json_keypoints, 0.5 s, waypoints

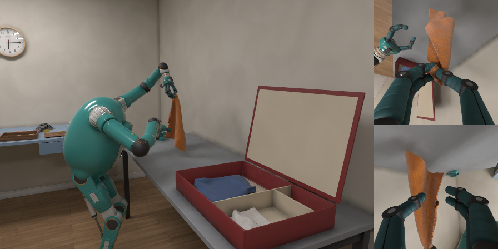R 400 67 213, 24 89 -39, -96 26 0, 38, tips 0 -28 146, 12 27 147, -12 27 147. L 468 197 442, 32 -35 -88, 69 72 -4, 0, tips 0 7 143, 12 -8 145, -12 -8 145. Base. Camera 460 -1800 608, 5 98 -18, 100 -5 0
{"right": {"points": [371.5, -39.2, 260.6, 428.5, 59.6, 213.3, 372.2, 74.9, 213.3], "thumb": [0.0, -28.4, 145.5], "index": [11.5, 27.0, 146.7], "middle": [-11.5, 27.2, 146.8]}, "left": {"points": [429.9, 239.1, 547.4, 475.1, 204.3, 441.3, 461.3, 189.8, 442.1], "thumb": [0.0, 7.0, 142.5], "index": [11.5, -8.0, 144.6], "middle": [-11.5, -7.9, 145.2]}, "base": [0.0, 0.0, 0.000]}

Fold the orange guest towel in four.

{"right": {"points": [364.4, -38.2, 243.7, 425.5, 56.6, 193.2, 369.6, 74.5, 193.4], "thumb": [0.0, -28.5, 145.5], "index": [11.5, 27.3, 146.6], "middle": [-11.5, 27.3, 146.8]}, "left": {"points": [423.0, 226.3, 547.4, 475.4, 203.9, 441.3, 465.5, 186.2, 442.1], "thumb": [0.0, -12.3, 131.3], "index": [11.5, 8.2, 137.4], "middle": [-11.5, 9.2, 137.0]}, "base": [0.1, -0.1, 0.000]}
